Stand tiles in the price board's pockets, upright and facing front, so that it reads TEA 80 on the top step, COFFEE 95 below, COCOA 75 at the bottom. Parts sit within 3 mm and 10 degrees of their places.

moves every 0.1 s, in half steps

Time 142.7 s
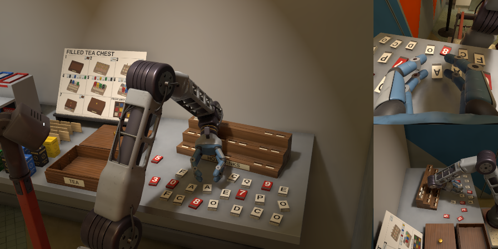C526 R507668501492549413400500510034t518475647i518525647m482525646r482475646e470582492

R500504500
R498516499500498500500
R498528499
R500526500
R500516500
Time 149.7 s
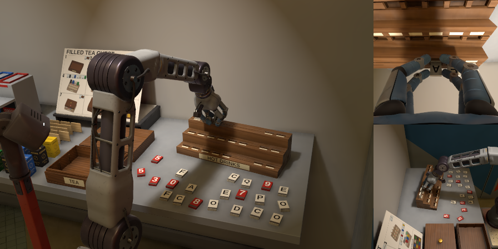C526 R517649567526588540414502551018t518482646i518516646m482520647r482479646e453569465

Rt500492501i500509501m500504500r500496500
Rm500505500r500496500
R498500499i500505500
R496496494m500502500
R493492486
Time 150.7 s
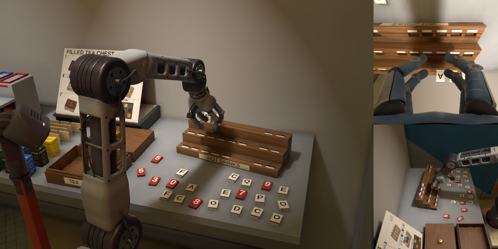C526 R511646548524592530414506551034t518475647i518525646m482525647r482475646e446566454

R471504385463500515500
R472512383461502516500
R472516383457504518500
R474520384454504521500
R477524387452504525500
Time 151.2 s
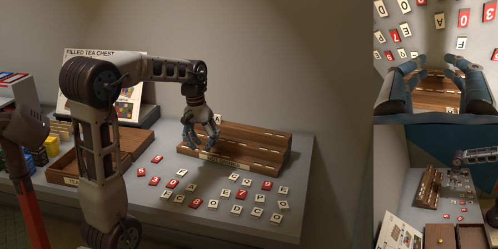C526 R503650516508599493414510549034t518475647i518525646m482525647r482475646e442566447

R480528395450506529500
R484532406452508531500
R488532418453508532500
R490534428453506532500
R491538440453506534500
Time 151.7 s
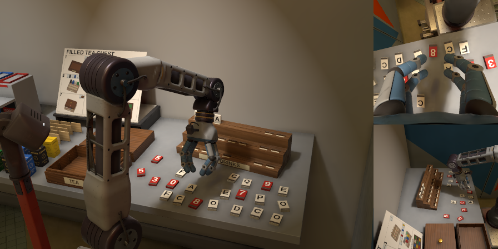C526 R499658491479586453414507551034t518475647i518525646m482525647r482475646e450567456

R494540449454508535500
R497538462462506532500
R500536474468504528500
R500534485478502521500
R501530494485500513500
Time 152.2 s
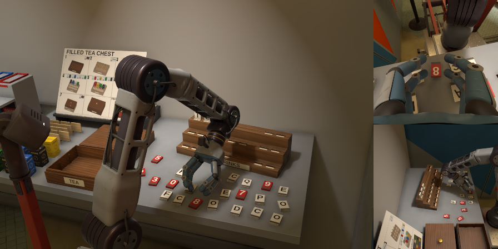C526 R498667483458561433415501553034t518475647i518525646m482525647r482475646e468573471

R501518498492500508500
hold
hold
R499516497
R499532497500498500500
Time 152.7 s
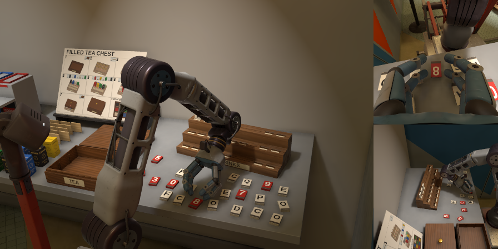C526 R498671482457559431415500553034t518475647i518525646m482525647r482475646e471575474

R498530499
R500518500
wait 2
Rr500498501
hold
Rt500502500i500499500m500498500r500499501
R500502500t500505500i500495500m500495500r500503501
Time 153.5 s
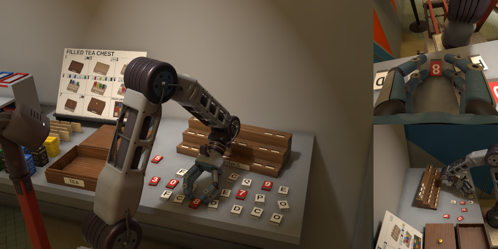C526 R498673482458559431415501553033t518476647i518524646m482525647r482476646e472576476

R500502500499500502500t500508500i500492500m500491500r500507501
R500500500t500505500i500495500m500495500r500504500
Rt500505500i500495500m500495500r500505500
Rt500502500i500498500m500498499r500502499
Rt500502499i500497499m500495498r500505498
hold
R500498500
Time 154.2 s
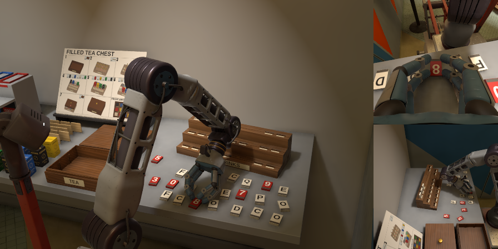C526 R498673482457558431415500553016t518485646i518516646m482520647r482480647e472576476

R501484503505500493500r500505499
R507468505515500487500
R513454510526502481500
R521450516536504477500
R531448524543506475500
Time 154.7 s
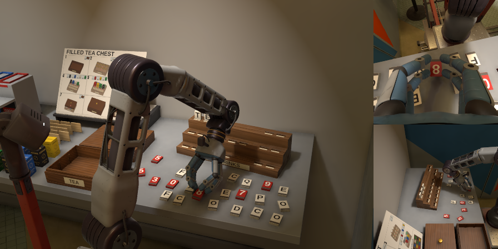C526 R501665485465575443416502554015t518485646i518516646m482520647r482480647e462571466

R540448533549506473500
R551450539551504472500
R558450547551502472500
R567454555550500471500
R575456563550498470500
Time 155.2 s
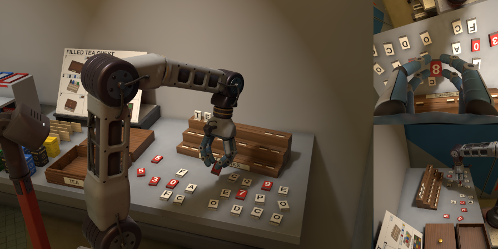C526 R516652498486598486417497556015t518485646i518516646m482520647r482480647e451567453

R583460571548498469500
R588464578548498469500
R591470581544496469500
R593474582541496470500
R593484586539496471500
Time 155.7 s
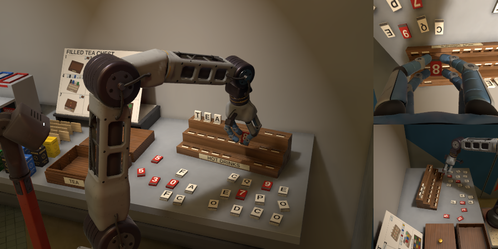C526 R540643520514595528415497552015t518485646i518516646m482520647r482480647e453567453

R592492586534498471500
R582504577528498475500
R568514564521500481500
R545526546514500489500
R525528528
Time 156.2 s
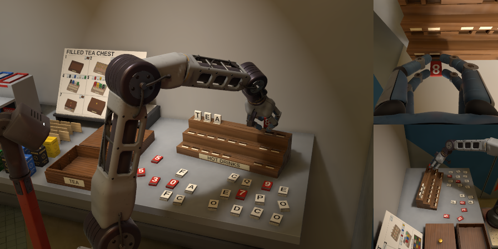C526 R560643540530582548414501551015t518485646i518516646m482520647r482480647e464570460

R510520513
hold
hold
hold
hold
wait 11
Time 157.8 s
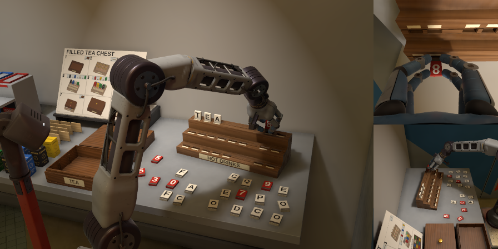C526 R562646541530582549414501551015t518485646i518516646m482520647r482480647e466571461

R501502498500502500500
R502506496
R502510496
R501512498502500501500
R500516500
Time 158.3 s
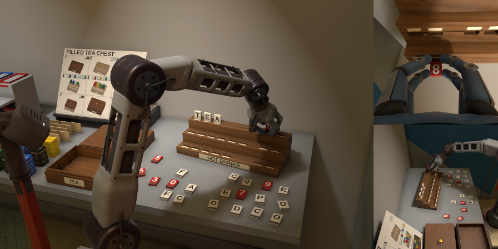C526 R562648541531581550414501552015t518485646i518516646m482520647r482480647e466571461

R500516500
R500510500
hold
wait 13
R500502500t500497500i500503500m500498499r500502499
Rt500493501i500507501m500502500r500498500
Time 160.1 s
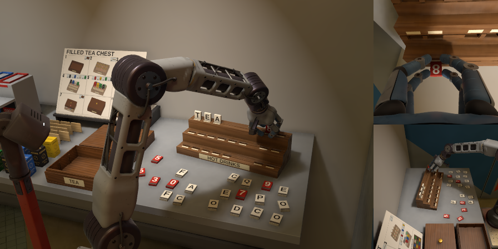C526 R562650541531581550414501552016t518484646i518516646m482521647r482480647e467571462

Rt500491501i500509501m500504500r500495500
Rm500504500r500495500
hold
R496496494
R492492488
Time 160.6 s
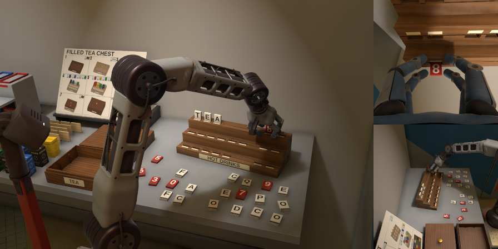C526 R562650540531581550414501552033t518475647i518524647m482525647r482475647e466571461

R481486479499500502500
R466484472498500506500
R441484466492500514500
R417490460485500524500
R401496457479498532500
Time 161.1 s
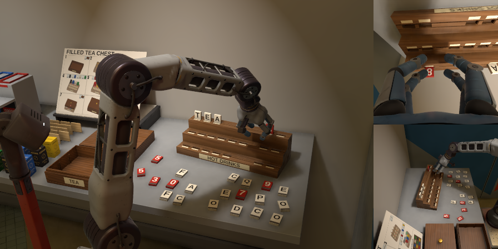C526 R549646532522587545415495552034t518475647i518525647m482525647r482475647e457568455

R392504457475498537500
R387510460468496538500
R388514462464496539500
R392516466460494537500
R397518471456494536500
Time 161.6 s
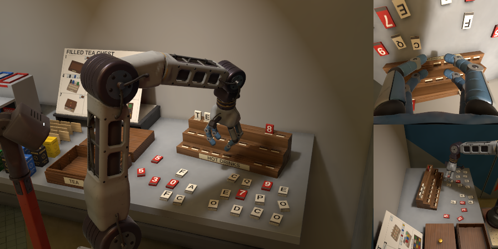C526 R518649520490598517417482553034t518475647i518525647m482525647r482475647e451567453

R406522475453494534500
R416524479452492531500
R422526484451490527500
R428526486450488524500
R435528489449488522500
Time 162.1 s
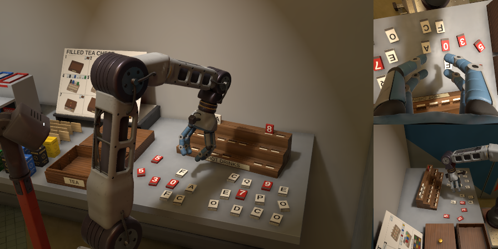C526 R494655513466590473417485554034t518475647i518525647m482525647r482475647e456569463

R442530492448488519500
R450534496448488519500
R455536498449488517500
R465534500453488512500
R473532501461490509500
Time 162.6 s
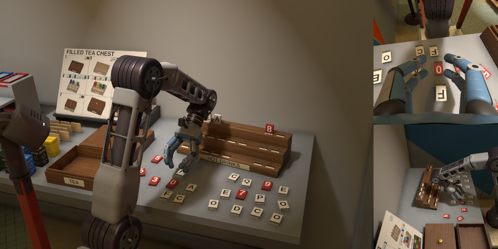C526 R481663510460562432413497549034t518475647i518525647m482525647r482475647e463577484

R484532502473494508500
R491528500484496506500
R496516498492498503500
R498506499
hold
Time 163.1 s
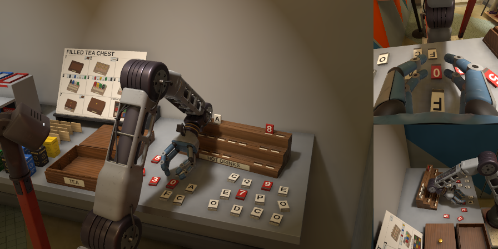C526 R479668510461549422411501546034t518475647i518525647m482525647r482475647e466582493

hold
R500516500
R499530502501502503500
R501526503
R502516501
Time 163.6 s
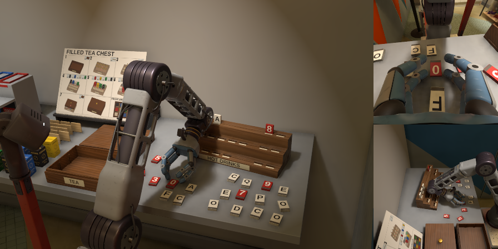C526 R479673510459549423411499546034t518475647i518525647m482525647r482475647e468583495

hold
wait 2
Rt500504500i500497500m500497500r500504500
Rt500507500i500493500m500493500r500507500
R499500502499500502500t500507500i500490500m500490500r500511500
Rt500505500i500495500m500495500r500506500
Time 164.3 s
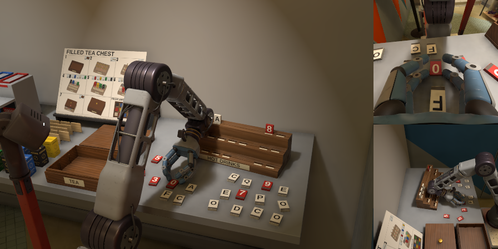C526 R479673510459549423411500546022t518481647i518519647m482520647r482479647e468584496

Rt500505500i500495500m500500499r500501500
Rt500502499i500498499m500496498r500505498
hold
R501498498501500498500m500495499
R503482499507500494500t500499500
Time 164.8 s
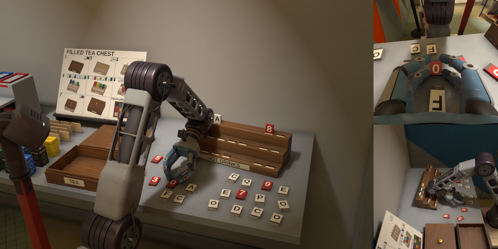C526 R479673510459549423411500546014t518485646i518515646m482520646r482479647e468584495

R509466500517502492500
R522454501526506490500
R534450502535510489500
R547448503543514486500
R559448506548514484500
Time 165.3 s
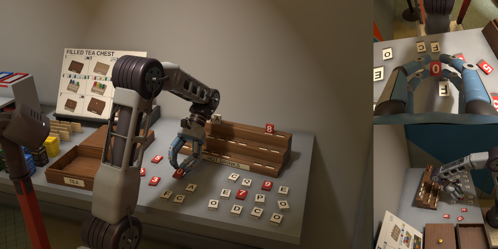C526 R486662511460571442415495552015t518484646i518515646m482520647r482479647e463575479

R567450507549514482500
R574454510547512481500
R583456514546510479500
R591460517548510475500
R598462521547508472500
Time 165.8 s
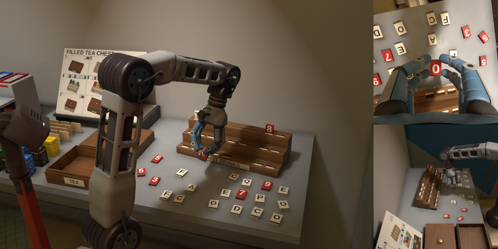C526 R508650516472595485419485557015t518484646i518515646m482520647r482479647e459569463

R606462522543506471500
R611466526541504470500
R613472527538502468500
R614478530533500469500
R614482530531500470500
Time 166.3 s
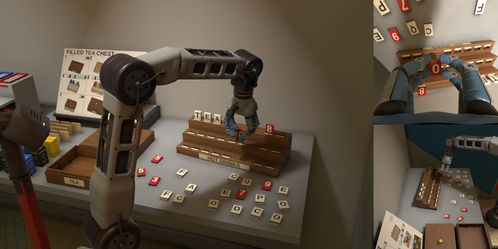C526 R538642525499598522417487554015t518484646i518515646m482520647r482479647e462569459

R615488532529500469500
R612496533525498467500
R599506532519498471500
R581516529514498478500
R554524521508500486500
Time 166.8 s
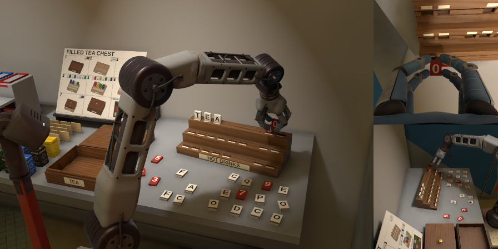C526 R567641533522588542414497551015t518484646i518515646m482520647r482479647e472572462

R529526515505500493500
R511520509
R503508503500500500500
hold
hold
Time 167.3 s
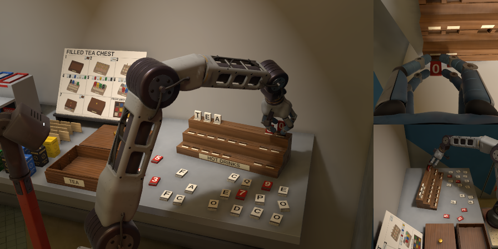C526 R571644535524587543414499551015t518484646i518515646m482520647r482479647e475574464

hold
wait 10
R499506502498500499500
R499510502496500498500
R500512500
R501514498
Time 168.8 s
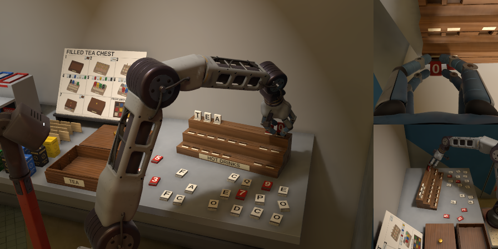C526 R571646535524588542414500551015t518484646i518515646m482520647r482479647e475574464

R500516500
R500514500
R500510500
hold
hold
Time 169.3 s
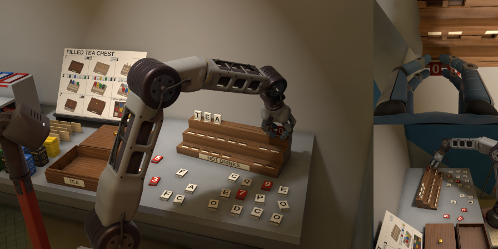C526 R571649535525587542414500551015t518484646i518515646m482520647r482479647e475574464

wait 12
R500502500t500498500i500503500m500498499r500502499
Rt500494501i500507501m500502500r500499500
Rt500492501i500510501m500505500r500496500
Rt500493501r500496500
Rt500496500
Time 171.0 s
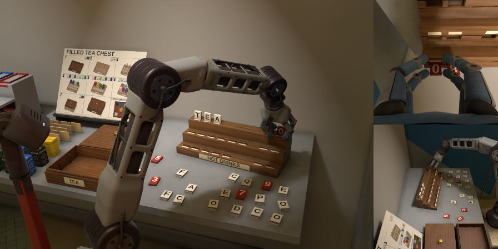C526 R571649535525587542414500551031t518477647i518523647m482523647r482477647e475574464

R496496494
R492490488
R483484479499500502500
R470484469495500507500
R449488461483500514500
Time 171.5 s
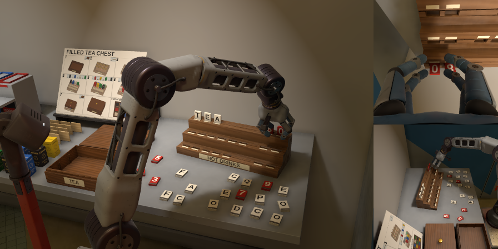C526 R567646531523589541414499551034t518475647i518525647m482525647r482475647e471572462

R432496455472498525500
R424506458462498532500
R426518464457498534500
R431526472454498535500
R438530477453500532500
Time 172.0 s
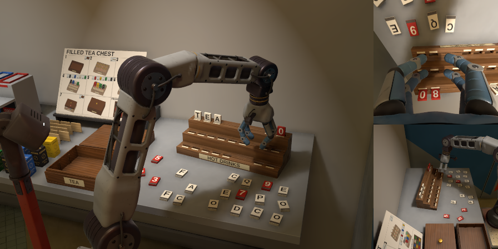C526 R547649519497600508414493551034t518475647i518525647m482525647r482475647e471572464

R442536483450500529500
R447538486449498528500
R455542489449498528500
R461546494450498524500
R470548498454498519500
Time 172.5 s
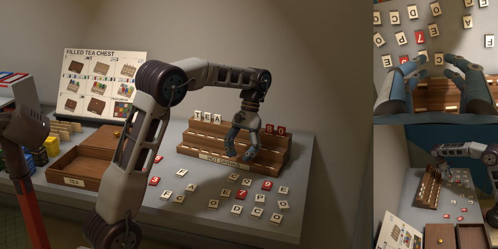C526 R533659514474589464415497553034t518475647i518525647m482525647r482475647e480580478

R478546499461500516500
R487542501473500512500
R493534501485500509500
R498520499493500506500
hold
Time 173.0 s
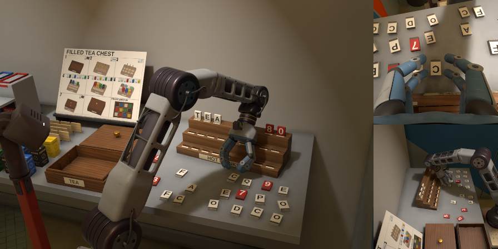C526 R530669513466576445415500553034t518475647i518525647m482525647r482475647e486588488

hold
hold
R500514500
R500528500500498500500
R500528500
